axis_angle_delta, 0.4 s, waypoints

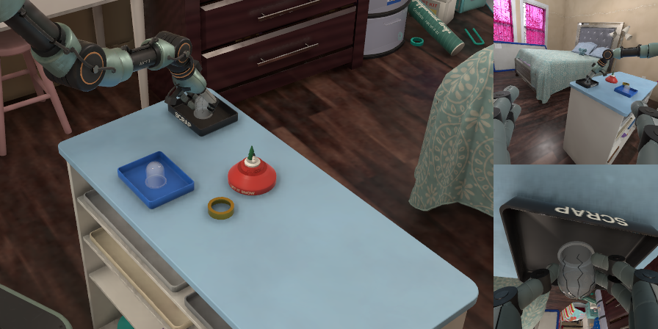R 645 -300 37, 44 -5 -90, 10 99 0, 35, tips 0 -26 145, 12 26 146, -12 26 147. L 495 357 224, 39 -92 -7, -91 -39 9, 126, tips 0 75 145, 12 -74 147, -12 -74 147. Base. Camera -797 -1260 1201, 68 39 -62, 50 -86 1

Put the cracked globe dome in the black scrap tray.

right position: 0.0 0.0 -0.4; gripper: 4.3; thumb: 0.0 -0.5 0.0; index: 0.0 0.5 0.0; middle: 0.0 0.4 0.0
left position: 0.0 0.0 0.0; rotation: 0.47 -0.88 -0.10 0.1
base: 0.0 0.0 0.0
